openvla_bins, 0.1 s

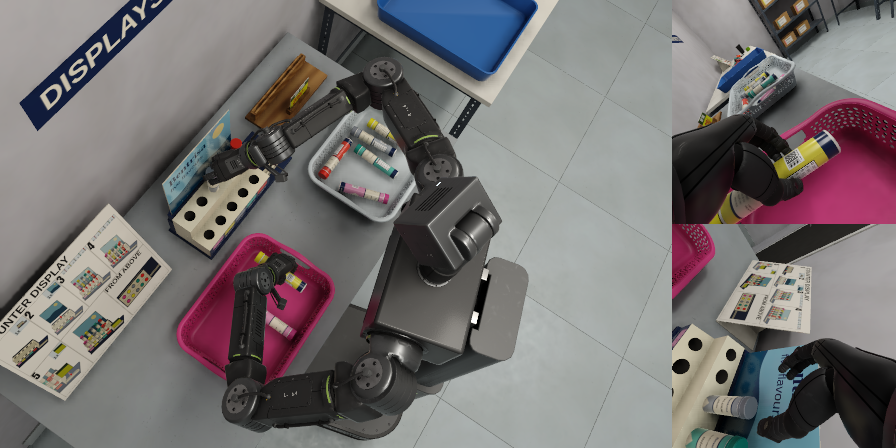R -278 -127 1465, -40 -5 92, -82 47 -33, 55, tips 12 6 105, 20 73 106, 5 73 106, -9 34 54, -18 32 49. L -132 137 1586, -2 37 93, -57 76 -31, 23, tips 13 -22 105, 19 -57 105, 4 -56 105, -8 -33 50, -18 -33 45. Base. Camera 1641, 14 -35 -93

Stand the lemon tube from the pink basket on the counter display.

134 131 123 127 123 116 174 128 128 128 128 128 128 128 128 128 128 128 128 128 128 128 128 124 121 139 125 138 26 128 128 128 128 128 128 128 128 128 128 128 128 128 128 128 128 128 128
